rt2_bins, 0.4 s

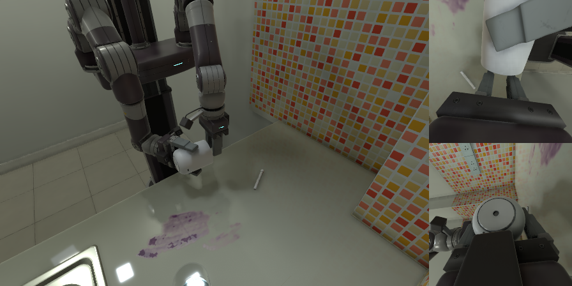R 519 -93 110, 92 39 4, 5 -2 -100, 84. L 513 -17 114, -1 -2 -100, -99 12 1, 30. Camera 946 -288 552, -65 41 -63, 57 82 -6

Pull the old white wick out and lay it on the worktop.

0 128 128 128 128 128 128 57 128 123 128 128 128 128 174
